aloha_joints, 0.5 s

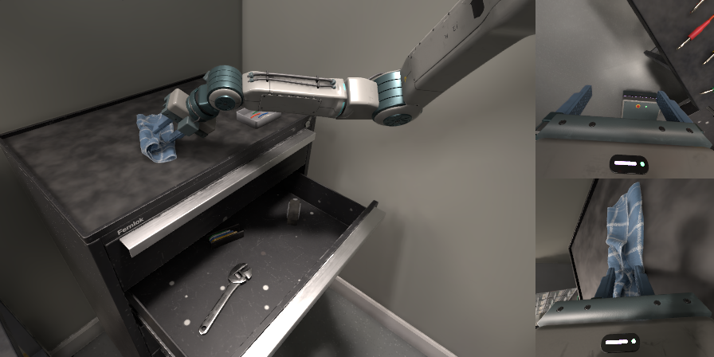R joints 2 38 94 14 -51 94, 613 -547 339, 71 -28 -64, -70 -23 -67, 32. L joints 43 0 59 0 -103 0, 724 239 342, 0 0 -100, 0 -100 0, 110. Torso joints 930. Camera 435 113 715, -8 -78 -61, -100 7 5
[0.754, 0.000, 1.038, -0.001, -1.792, 0.000, 1.00, 0.037, 0.662, 1.649, 0.242, -0.889, 1.637, 0.29, 0.930]

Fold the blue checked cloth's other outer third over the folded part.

[0.757, 0.000, 1.032, -0.001, -1.789, 0.000, 1.00, 0.104, 0.706, 1.702, 0.350, -1.159, 1.517, 0.29, 0.930]
